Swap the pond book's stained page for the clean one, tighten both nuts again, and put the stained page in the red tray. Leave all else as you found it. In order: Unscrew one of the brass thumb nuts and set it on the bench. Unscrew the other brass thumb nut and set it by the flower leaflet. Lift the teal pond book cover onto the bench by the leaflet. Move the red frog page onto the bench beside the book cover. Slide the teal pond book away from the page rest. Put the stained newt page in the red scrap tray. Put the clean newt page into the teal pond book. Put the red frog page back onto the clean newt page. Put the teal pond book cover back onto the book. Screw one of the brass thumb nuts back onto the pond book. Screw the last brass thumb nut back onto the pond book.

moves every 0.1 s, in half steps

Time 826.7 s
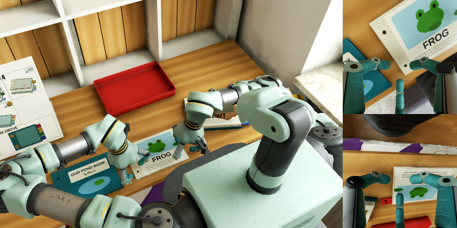C551 R508738406481598500402481497046t500470632i527516632m473515633e578700438 L467738388517598508589481541046t500531633i527485633m473485633e407668335

R487490527500462500500 L492488523
R487490527500460500500 L492488523
R488490524500460500500 L492490523
R488490524500460500500 L491492521
R488492524501464502500 L491492521
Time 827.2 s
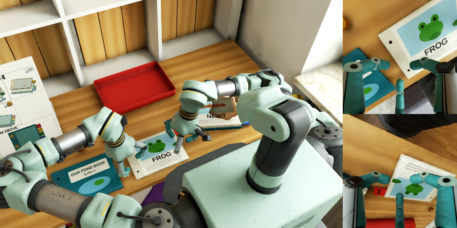C551 R505736412482598494407481469046t500469632i527516632m473515633e579695440 L464737393517598508589481541046t500531633i527485633m473485633e407667337

R493494516498474501500
R498496507 L498496507
R501496502500496500500
hold
R502498499
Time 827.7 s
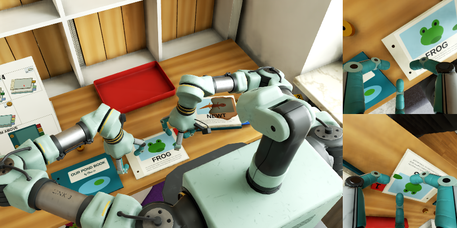C551 R504736414483598491411481458046t500469632i527516632m473515633e579693441 L463736395517598508589481541046t500531633i527485633m473485633e408667338

R501500497 L502500499
R501514497 L502512499
R499528498 L503526501
R499538498 L503536501
R497534499 L503536503
